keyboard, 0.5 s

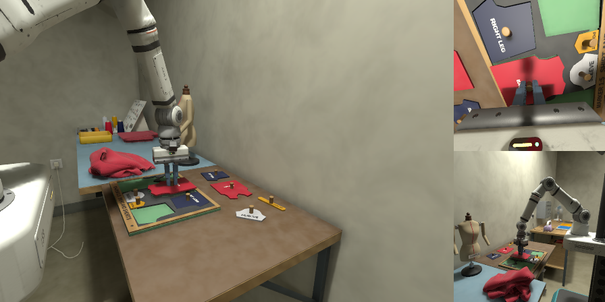R -182 294 734, 0 100 1, -91 1 -41, 12. Base. Camera 336, 1 24 97, 100 -2 0

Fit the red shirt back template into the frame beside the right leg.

> f6 x12
